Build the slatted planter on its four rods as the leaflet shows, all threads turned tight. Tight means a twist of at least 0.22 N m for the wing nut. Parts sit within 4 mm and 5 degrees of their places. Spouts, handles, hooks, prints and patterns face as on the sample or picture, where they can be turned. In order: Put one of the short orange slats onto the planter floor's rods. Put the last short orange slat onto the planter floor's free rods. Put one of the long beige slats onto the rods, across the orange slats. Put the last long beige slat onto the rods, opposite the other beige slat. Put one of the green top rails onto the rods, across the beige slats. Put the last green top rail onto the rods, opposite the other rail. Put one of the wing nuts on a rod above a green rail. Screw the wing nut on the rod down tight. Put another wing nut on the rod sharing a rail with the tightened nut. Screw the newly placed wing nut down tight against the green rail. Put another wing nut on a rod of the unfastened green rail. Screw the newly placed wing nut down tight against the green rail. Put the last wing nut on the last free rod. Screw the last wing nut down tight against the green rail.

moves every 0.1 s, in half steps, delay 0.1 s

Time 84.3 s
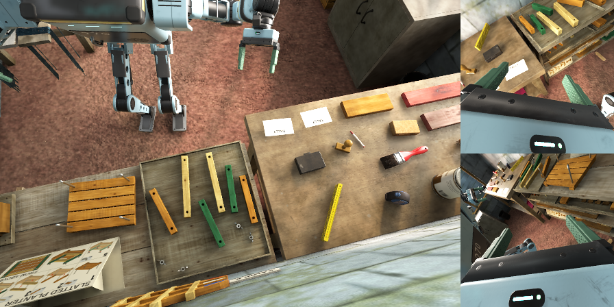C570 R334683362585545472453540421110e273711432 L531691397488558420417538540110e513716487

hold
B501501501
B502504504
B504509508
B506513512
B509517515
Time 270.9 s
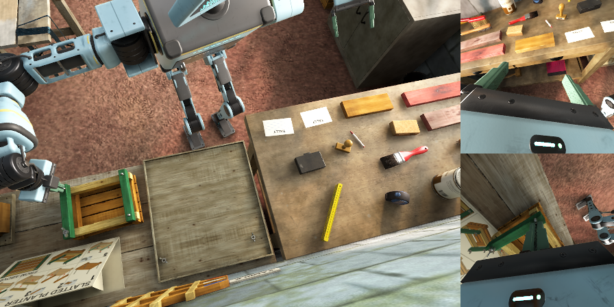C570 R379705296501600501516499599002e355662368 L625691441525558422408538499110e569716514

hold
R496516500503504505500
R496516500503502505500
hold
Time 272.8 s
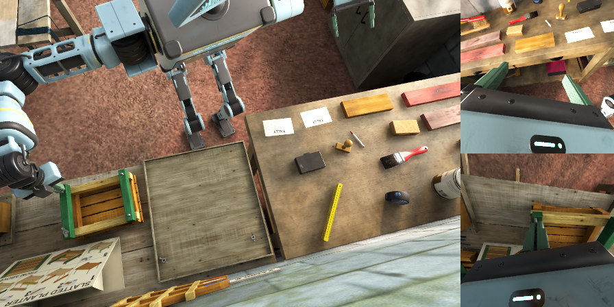C570 R379705296500600499584500555002e355662369 L625691441525558422408538499110e569716514

R500500500500500500537
hold
hold
hold
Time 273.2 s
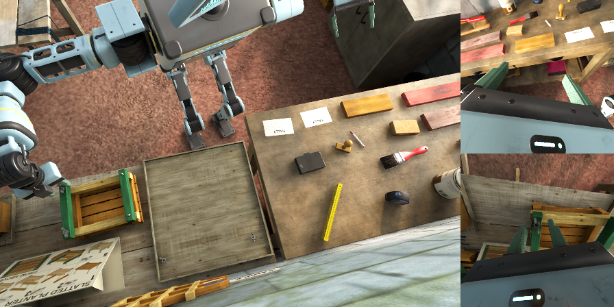C570 R379705296500600499584500555043e355662369 L625691441525558422408538499110e569716514

hold
hold
R500500500500456500500e499506498
R500500500500412500500
R500500500500398500500
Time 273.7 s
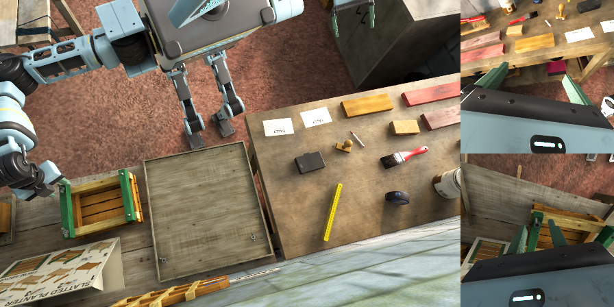C570 R379705296500600499570500572043e355662369 L625691441525558422408538499110e569716514

R500500500498396501500
R500500500498396501500
R500500500500394500500e500504500 Le499500498
R500500500500394500500
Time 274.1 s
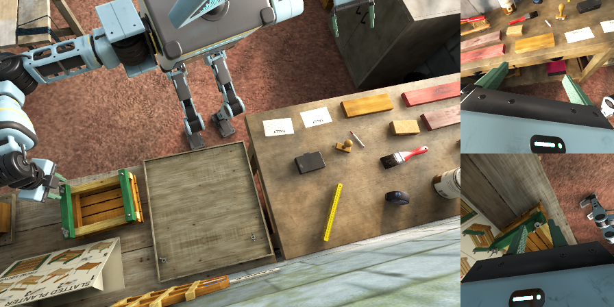C570 R379705296500600499499501600043e355662369 L625691441525558422408538499110e569716514

R499500498498396501500
R498502501499396503500
R500500500501396502500
R500500500500394500500e499504498
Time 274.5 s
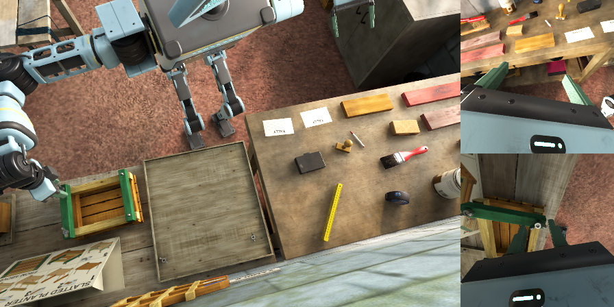C570 R379705296500600499429501570043e355662369 L625691441525558422408538499110e569716514

R500500500500396500500
R500500500500394500500
R500500500500396500500
R500500500500396500500
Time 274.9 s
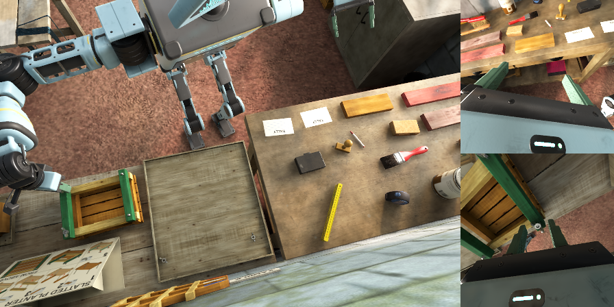C570 R379705296500600499400500499043e355662369 L625691441525558422408538499110e569716514

R500500500500396500500e500506500 Le499500498
R500500500500396500500
R500500500500394500500
R500502500500394500500
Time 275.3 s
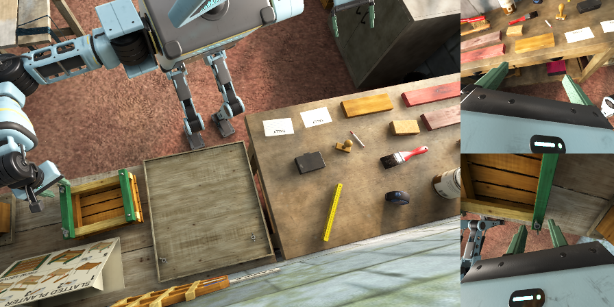C570 R379705296500600500430500429043e355663369 L625691441525558422408538499110e569716514

R500500500500396500500
R498500501500396500500
R500500500500396500500e498504501
R500500500500396500500
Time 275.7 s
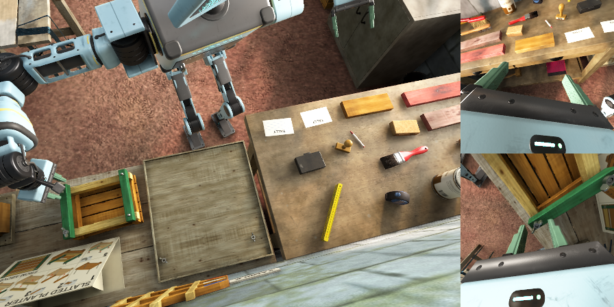C570 R379705296500600500501500400043e355662369 L625691441525558422408538499110e569716514

R500498500500396500500
R500500500500396500500
R500500500500394500500
R500500500500394500500e500506500 Le499500498
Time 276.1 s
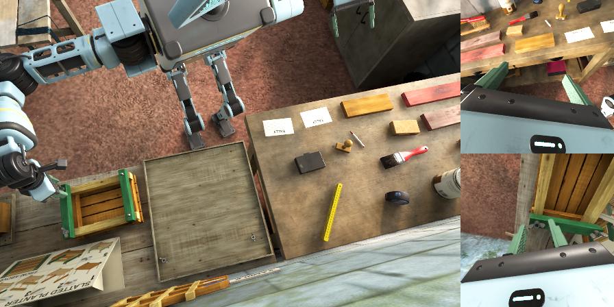C570 R379705296500600500571500429043e355662369 L625691441525558422408538499110e569717514

R500500500500396500500
R500500500500396500500
R498502501500402500500
R500500500500440500500
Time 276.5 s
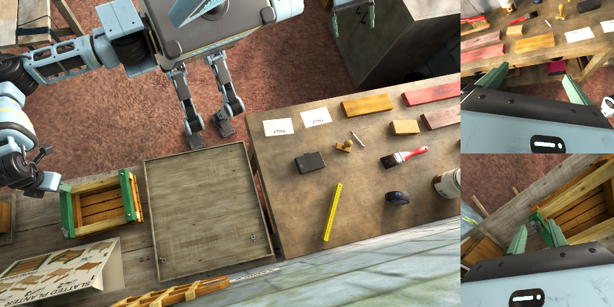C570 R379705296500600500600500500043e355662369 L625691441525558422408538499110e569717514

R500500500500478500500
hold
R500500500500500500460
R500500500500500500460
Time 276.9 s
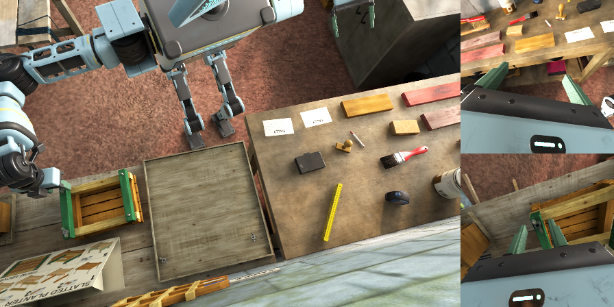C570 R379705296500600500598500518043e355662369 L625691441525558422408538499110e569717514

R500500500500500500460
R500500500500502500471
hold
hold
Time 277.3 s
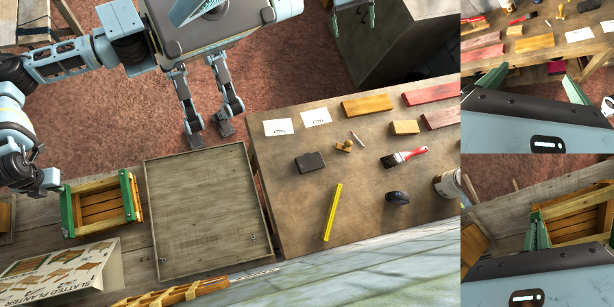C570 R379705296500600500598500517003e355662369 L625691441525558422408538499110e569717514

hold
R500508500
R500514500
hold
hold
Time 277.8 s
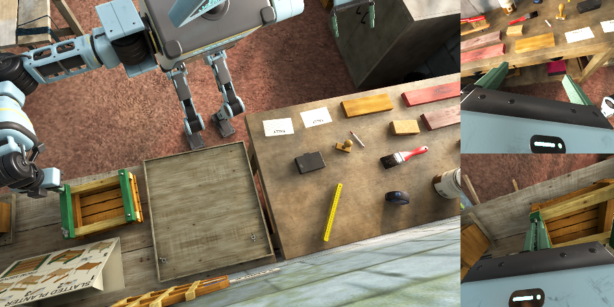C570 R379705296500600500599500517002e355662369 L625691441525558422408538499110e569717514

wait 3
R500516500501498502500
R500516500501504502500
R500516500501530502500
R500516500501558502500
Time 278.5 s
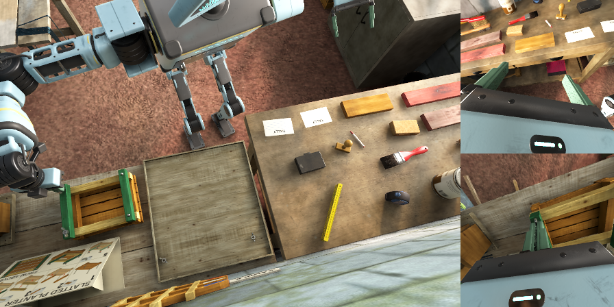C570 R379705296500600499599500513002e355662369 L625691441525558422408538499110e569717514

R500516500501572502500e498506501
R500516500500568500500e500508500 Le498496504
R500516500500544500500
hold
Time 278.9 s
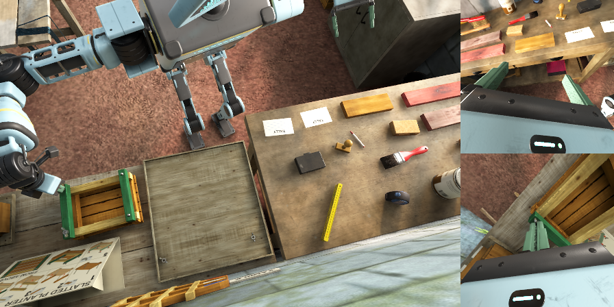C570 R379705296499600500594501466002e355663368 L625691441524558422408538499110e569716514

hold
hold
hold
R500516500500530500500
R500516500500562500500
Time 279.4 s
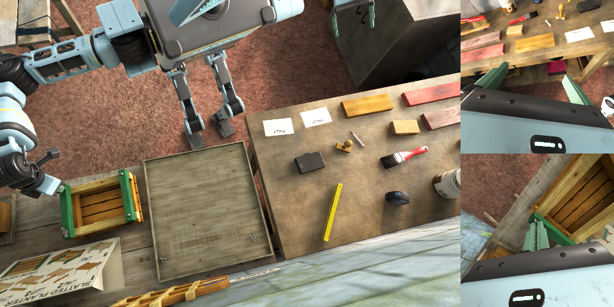C570 R379705296499600500592501461002e355663368 L625691441525558422408538499110e569716514

R500516500500574500500
R500514500500568500500
R500514500500544500500
hold
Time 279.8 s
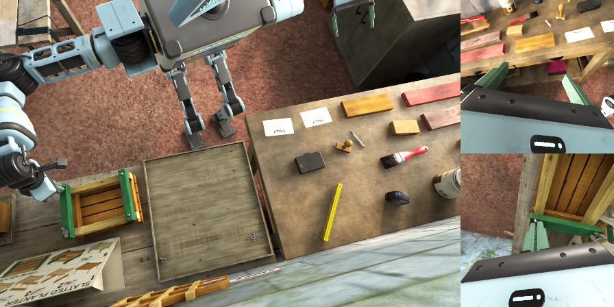C570 R379705296500600500563500422002e355662369 L625691441525558422408538499110e569716514

hold
hold
hold
R502514499501530502500
R502514499501562502500
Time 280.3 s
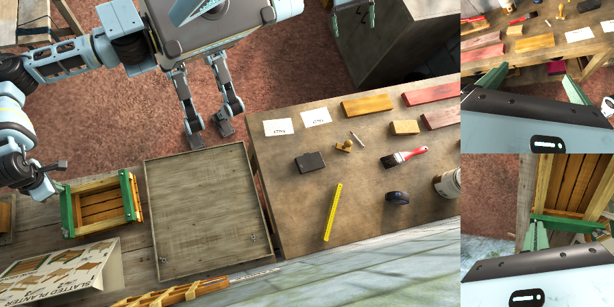C570 R379705296500600500558500419002e355662369 L625691441525558422408538499110e569716514

R502514499498574501500
R502514499498568501500e498506501
R502514499501544502500
hold
